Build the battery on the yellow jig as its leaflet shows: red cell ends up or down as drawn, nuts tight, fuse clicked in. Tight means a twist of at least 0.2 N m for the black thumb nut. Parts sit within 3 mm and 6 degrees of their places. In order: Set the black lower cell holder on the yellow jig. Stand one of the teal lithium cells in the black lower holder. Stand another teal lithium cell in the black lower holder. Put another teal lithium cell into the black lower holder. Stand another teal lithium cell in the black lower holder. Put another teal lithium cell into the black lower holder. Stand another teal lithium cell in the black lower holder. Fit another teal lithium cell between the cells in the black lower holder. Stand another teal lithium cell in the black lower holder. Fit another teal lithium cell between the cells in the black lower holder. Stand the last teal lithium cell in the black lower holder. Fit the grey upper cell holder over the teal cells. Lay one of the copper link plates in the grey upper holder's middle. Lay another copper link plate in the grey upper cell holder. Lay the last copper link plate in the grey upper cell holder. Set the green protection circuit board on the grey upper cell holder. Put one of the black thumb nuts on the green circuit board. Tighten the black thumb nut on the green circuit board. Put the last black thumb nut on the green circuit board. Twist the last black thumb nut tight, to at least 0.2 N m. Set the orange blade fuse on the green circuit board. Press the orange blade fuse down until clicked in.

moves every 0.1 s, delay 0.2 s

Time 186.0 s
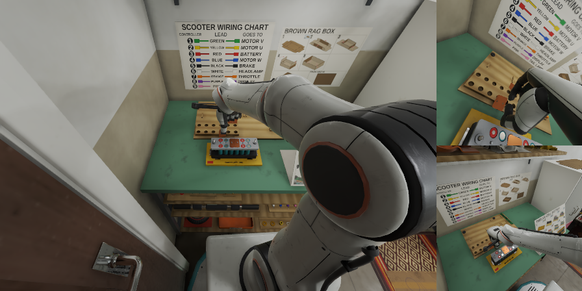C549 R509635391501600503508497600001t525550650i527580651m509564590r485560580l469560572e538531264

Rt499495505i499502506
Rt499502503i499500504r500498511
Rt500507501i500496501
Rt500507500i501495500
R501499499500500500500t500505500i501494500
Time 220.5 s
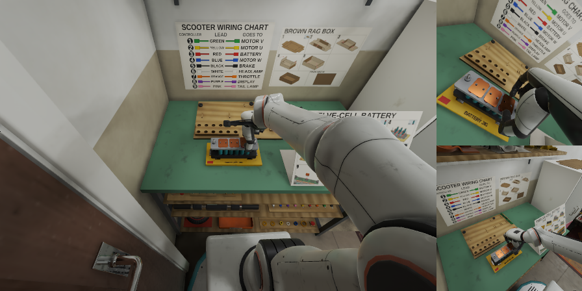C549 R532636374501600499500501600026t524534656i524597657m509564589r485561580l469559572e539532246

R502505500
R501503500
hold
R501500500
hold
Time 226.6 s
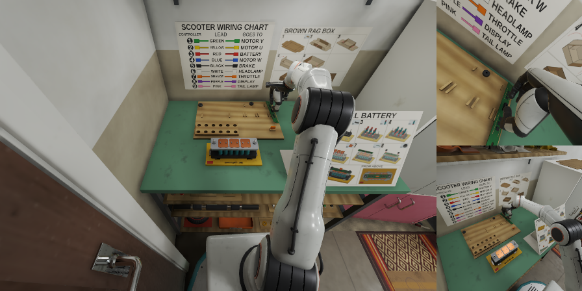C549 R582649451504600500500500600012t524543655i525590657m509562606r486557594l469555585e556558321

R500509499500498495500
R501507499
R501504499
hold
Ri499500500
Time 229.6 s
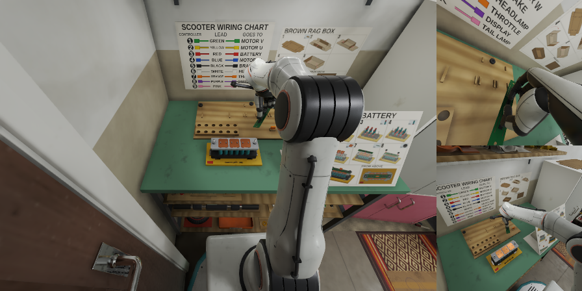C549 R557639418513598484560505580007t524547655i526586656m509564589r486560580l469559572e537541301

R467487458493525496500
R466487457493526496500
R466487457493526496500
R466488457492525497500
R467488457492525497500
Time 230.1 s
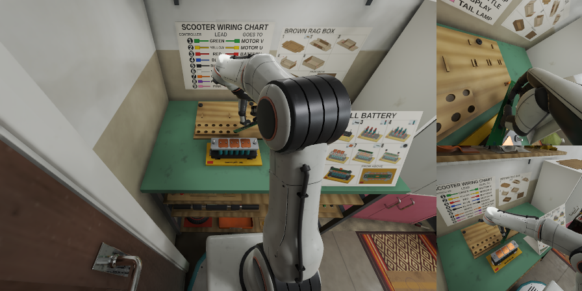C549 R539632395509595471590504543007t524547655i525586657m509564589r486560580l469559572e529540298

R469490459493524497500
R471495463493522497500
R477500471493517497500
R487503482495510498500
R494503490496505499500
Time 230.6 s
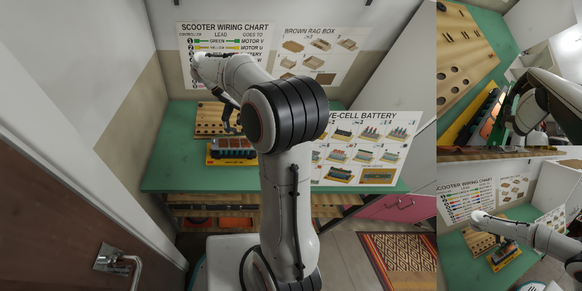C549 R522628375501592462600500504007t524547655i525586657m509564589r486560580l469559572e524542299

hold
Rt501509496i502491496r500501499
Rt500506497i501494497
Rt500505498i501495498
hold
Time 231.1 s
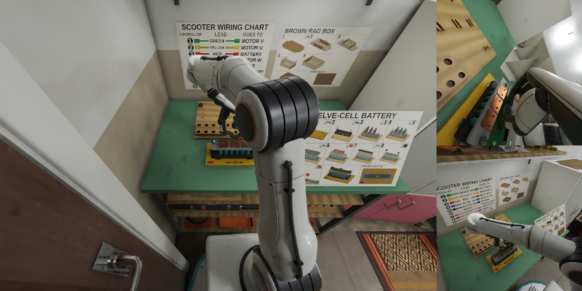C549 R521629373500591459600499499007t524547655i525586657m509564589r486561579l469559572e523543301

hold
R501499498
hold
hold
hold
R500499499503500500500
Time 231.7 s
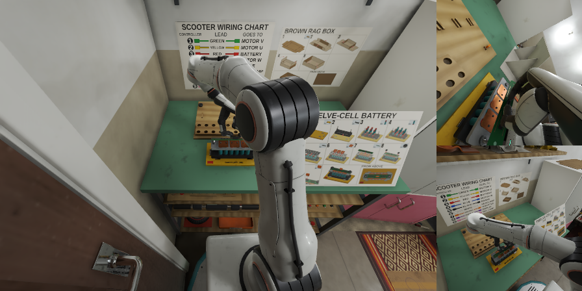C549 R521629372500591459600500499007t524547655i525586657m509564589r486561579l469559572e523543301

R500499498506500500500
R501499497510500499500
R501499497514500499500
R500499497516500499500t501506498i501494497
R500499497517500499500t501507497i501493496
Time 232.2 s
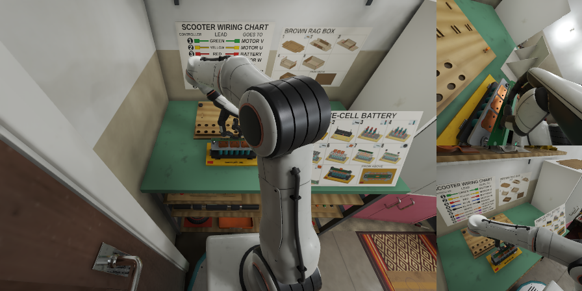C549 R521629373501596472600499499007t524547655i525586657m509564589r486561579l469559572e525539294

R500500497517500499500t501508496i502492496
R500500497516500499500t501509496i502491496
R501500498512500499500t501510496i502490495
R501499499508500500500t501511496i501489495
R501499499t501509496i501491495
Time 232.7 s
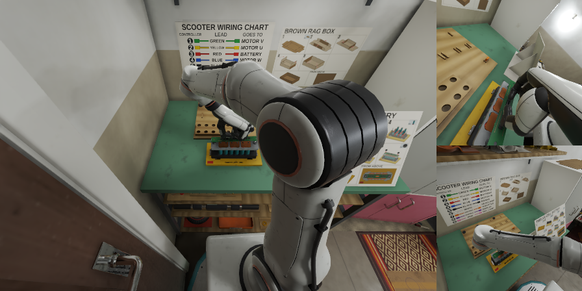C549 R520630373503600500600497499007t525547655i526586657m509564589r486561579l469559572e529534281

R500499499501500500500t500506498i501494497
Rt500505498i501495498
hold
R501500499
R501500499501499500500
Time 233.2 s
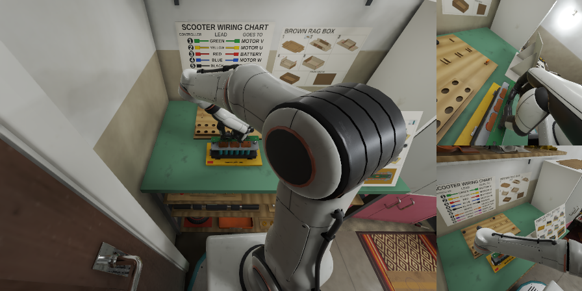C549 R520630373503600504600497499007t525547655i525586657m509564589r486561579l469559572e529534279

R501501500501498501500
R501502500502498501500
R501503500502498501500
R500503499
R501502499
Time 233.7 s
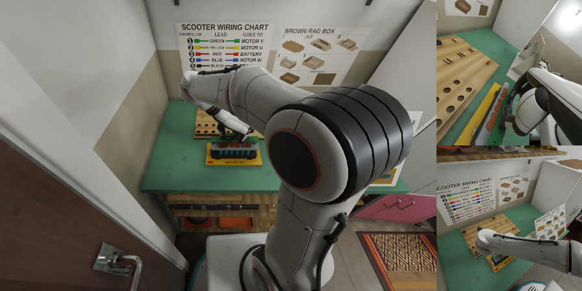C549 R520631374502600506600498502007t525547655i525586657m509564589r486561579l469559572e530533277

R501502499
hold
hold
hold
R501501500
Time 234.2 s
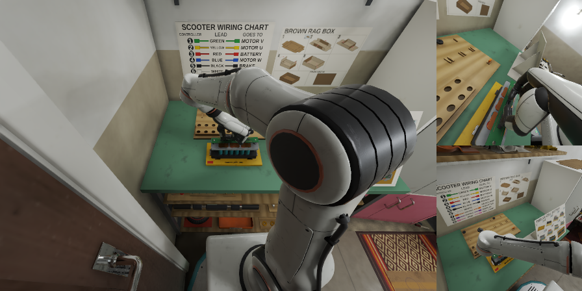C549 R520632374502600506600498502007t525547655i525586657m509564589r486561579l469559572e530533277

R501502500
R501504499
R501506499
R501505499
R501503499
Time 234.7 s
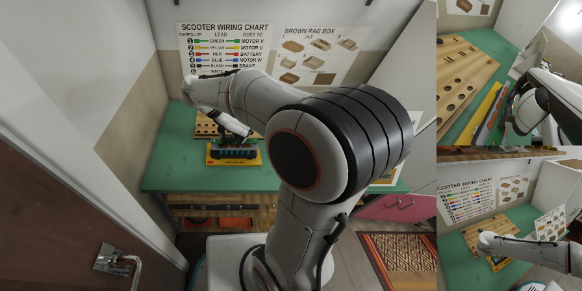C549 R520634374502600506600498502007t525547655i525586657m509564589r486561579l469559572e530533278

R501501499
hold
Rt500506498i501493497
Rt500507497i501492496
R501501499499500500500t500506498i501494497
Rt500502499i500498499
Rt500499500i500501500
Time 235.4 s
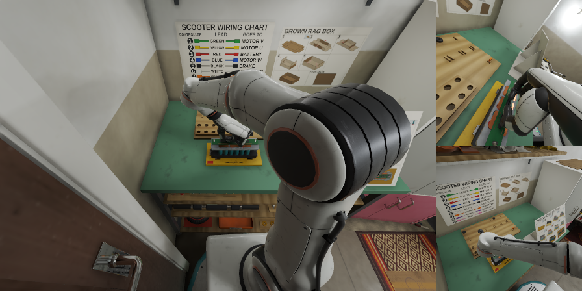C549 R520635374502600506600498502007t525547655i525586657m509564589r486561579l469559572e530533278

Rt500498500i500502500
Rt500498500i500503500
Rt500497500i500503500
Ri499503500m500499505r500498503l501498503
Rm500498510r500498505l500498505
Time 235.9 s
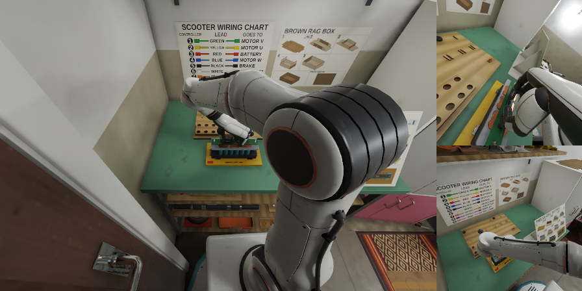C549 R520636374502600505600498502010t525545655i525588657m509564589r486561579l469559572e530534279

Rm500497511r500496507l501496505
Rm500500508r500498508l501498506
R500498500m500500506l501500505
R500494500r500501505l501500505
R501488499m500500503r500500503
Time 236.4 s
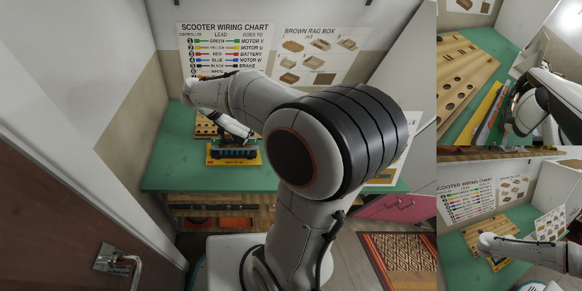C549 R520635374502600505600498502012t525543655i524591657m509562601r486557589l470555580e530534279

R501481499r500500503l500500503
R501476499
R501479500
R501485500
R500493500
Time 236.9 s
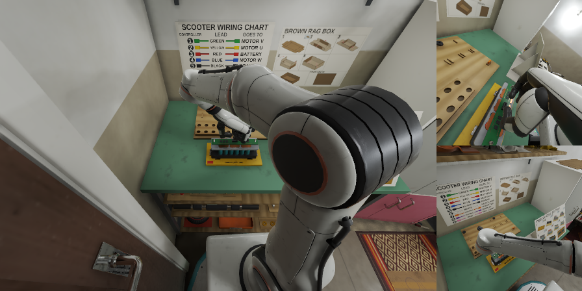C549 R520627374502600506600498502012t525543655i524591657m509561605r486557594l469556585e531533276

hold
hold
hold
R498501506500497500500t500497500i500502500
R494503514500493500500i500503500
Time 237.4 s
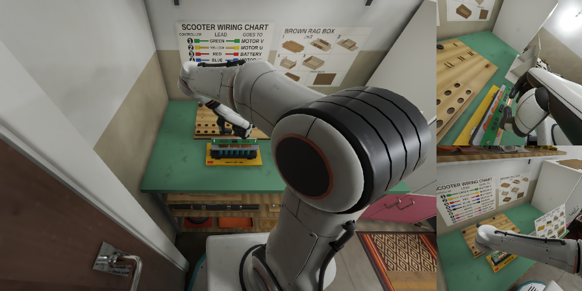C549 R520624374502600505600498502012t525543655i524591657m509561605r486557594l469556585e531533276

R489507526500488500500
R484509536500483500500
R481511541500480499500
R480511544501479500500
R480512544501479500500
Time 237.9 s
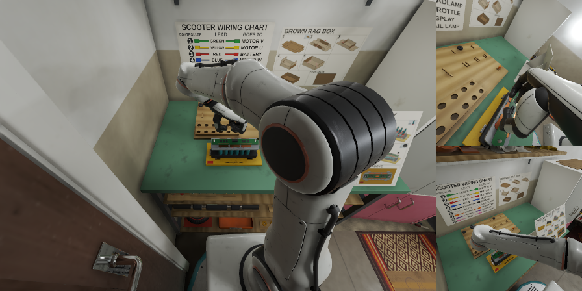C549 R514628387502600504597497523017t524540655i524594657m509562605r486557594l469556585e527535284

R479512545501479500500
R479511545501479501500
R480510544501479501500
R480511545502478501500
R479511546502478501500
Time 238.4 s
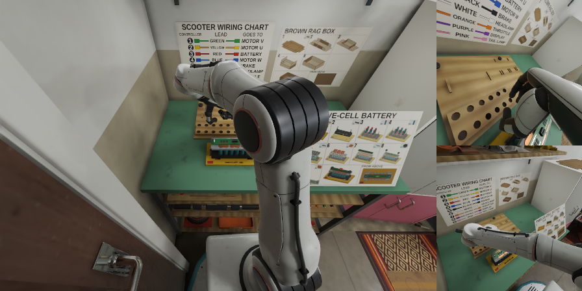C549 R503635411501600502582497558017t524540655i524594657m509562605r486557594l469556585e521542298

R480511545502479501500
R480511545502479501500
R479511545502479501500
R479510544502479501500
R480510545502479501500
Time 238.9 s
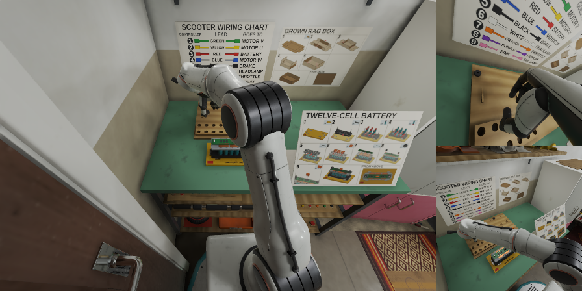C549 R492642435501600502552498585017t524540655i524594657m509562605r486557594l469556585e517552313

R480511545502479501500
R481511542502480501500
R484510537502483502500
R490508525502489502500
R495505514502494502500
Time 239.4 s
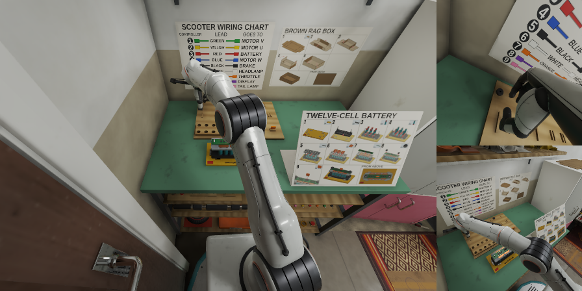C549 R481649459502600501517499599017t524540655i524594657m509562605r486557594l469556585e514571329

R498501506502497501500
R500499502
R501499500501500501500
hold
hold
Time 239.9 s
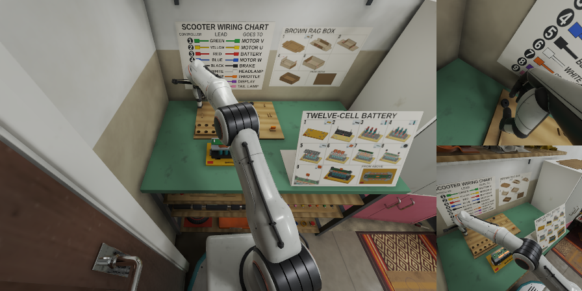C549 R478651464501600502508498600017t524540655i524594657m509562605r486557594l469556585e514575332

R500501499
R500504499
R500508499
R500510499501500500500
R500510500
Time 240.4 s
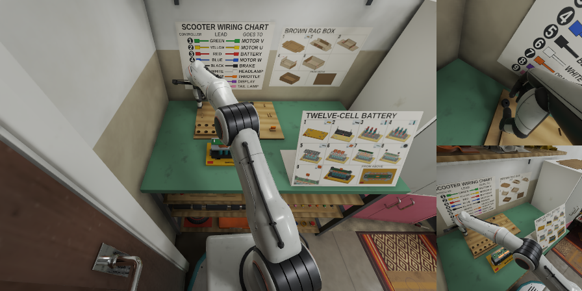C549 R478652464500600502508498600017t524540655i524594657m509562605r486557594l469556585e514575332

R501508500
R501506499
R501503499
hold
hold
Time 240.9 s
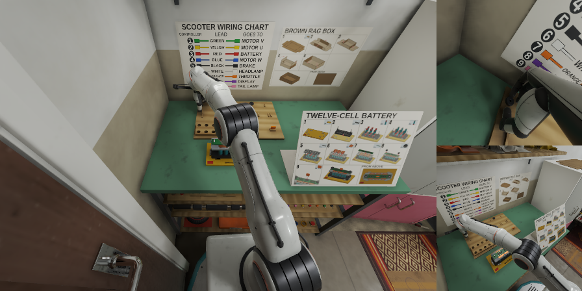C549 R478657465500600503508497600017t524540655i525594657m509562605r486557594l469556585e514576333

Rt500507500i500495500
hold
Ri500495500
Rt500498500i501495500
Rt500499499i500497499m500500499r500500499l501500499
Rt501504497i501494497m500500496r500500496l501500496
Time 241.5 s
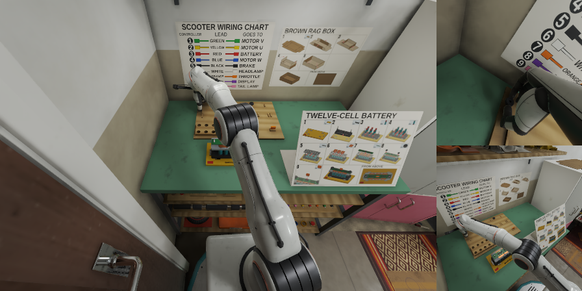C549 R478657465500600503508497600009t524545655i525589657m509562605r486557594l469556585e514576333

Rt501509496i501492496m500500495
Ri501493497m500500495r500500496l501501496
Rt501509497i502492497m500500495r500500496l501501496
Rm500500496r500500496
Ri501491497m500500496r500501496l500501497
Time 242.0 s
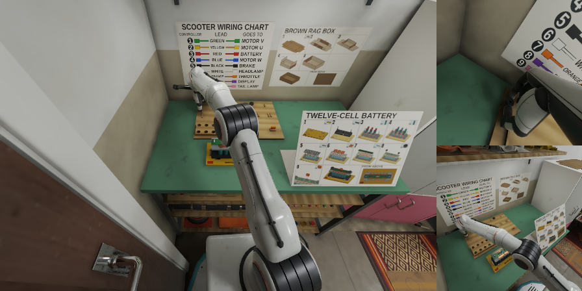C549 R478658465500600503508497600007t525546653i525587655m509562598r486557588l470557579e514576333

Rt501509497m500500496r500501496l500501497
Rm500500496r500501496l500501497
R501498499m500501496r499501496l500501497
R501496499
R502493498500499500500m500502498r499502498l500501498
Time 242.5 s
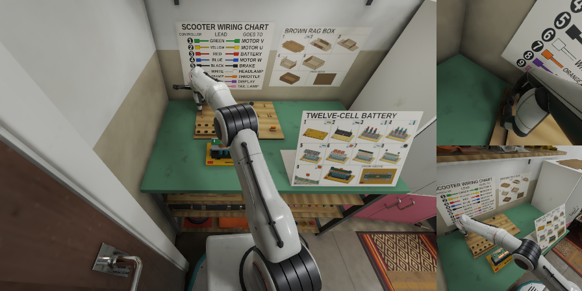C549 R478657465500600503508497600007t525546654i525587656m509562592r486558582l470558574e514576333

R502488495500497500500
R503485488500492500500
R505484479500485500500m500500499r500502499
R507486473500480501500
R507488470500478501500
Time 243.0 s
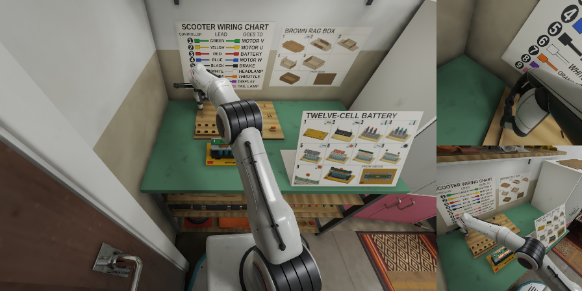C549 R479652460501600503496497600008t525546654i525587656m509564589r486560580l469559572e517568328

R508490470499478501500
R507491470499478501500
R508491470499477501500
R507491468498476501500
R507490468498476502500
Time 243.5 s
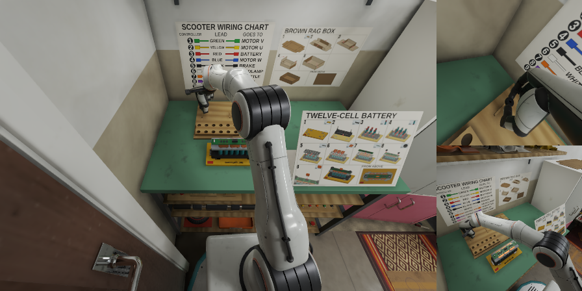C549 R482647444500600504456496590008t525546654i525587656m509564589r486561579l469559572e525554318

R507490466498475502500
R509489464498473501500
R509489462498471501500
R509488461498470501500
R509489461498471501500
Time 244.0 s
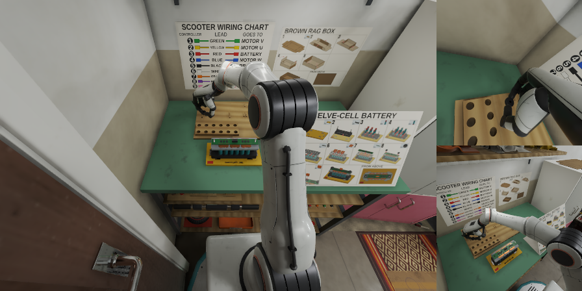C549 R486642426499600504419497558008t525546654i525587656m509564589r486561579l469559572e531547311

R509488461497470501500
R509489461497470500500
R509489461497470500500
R508489461497471500500
R508489462497471500500
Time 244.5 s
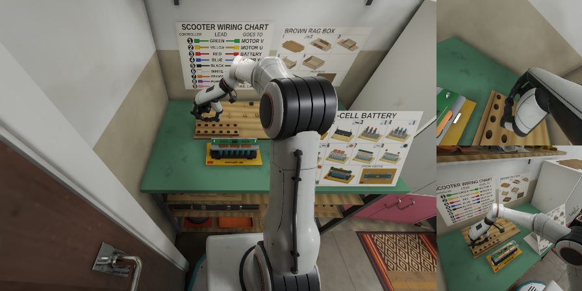C549 R490636405497600503400497507008t525546654i525587656m509564589r486561579l469559572e535545307

R509489461497470500500
R509489461497470499500
R509490462497471499500
R507493465496474499500
R506496470496477499500
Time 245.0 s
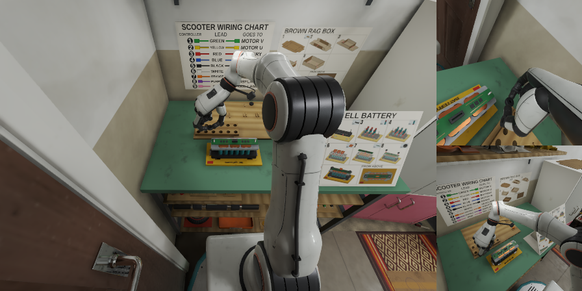C549 R494631385497600502411498454008t525546654i525587656m509564589r486561579l469559572e534543304

R505499479497484499500
R503501487497491499500
R501502494
R500501498498499499500
hold
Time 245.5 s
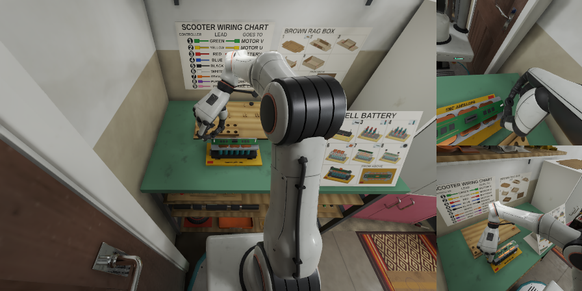C549 R496631375497600499425497434008t525546654i525587656m509564589r486561579l469559572e533542303

hold
R502500499
R503501498
R504503498
R504504498
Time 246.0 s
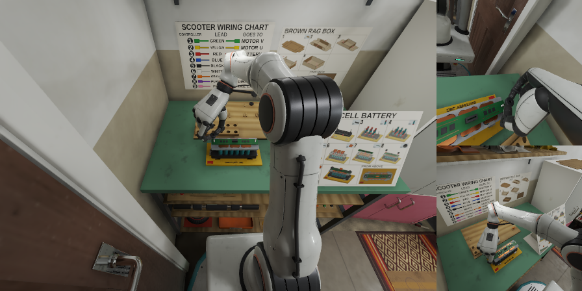C549 R497631375498600498426497433008t525546654i525587656m509564589r486561579l469559572e533543303

R504505498
R503504499
R502502499
R501501499
hold
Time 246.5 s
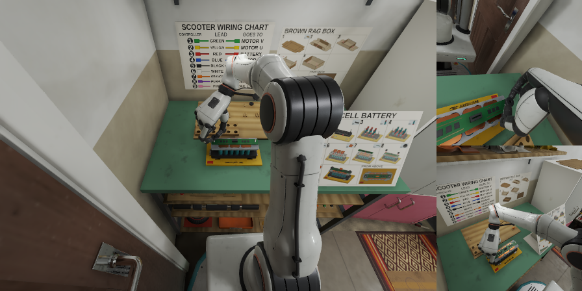C549 R498634375498600497425497433008t525546653i525587656m509564589r486561579l469559572e533543304

Rt500508498i502490496
hold
hold
hold
hold
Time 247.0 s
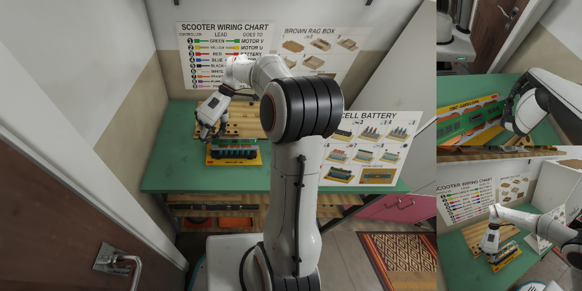C549 R498634375498600498425497433008t525545654i525586656m509564589r486561579l469559572e533543304

hold
hold
hold
R501502499
R501504499501500500500
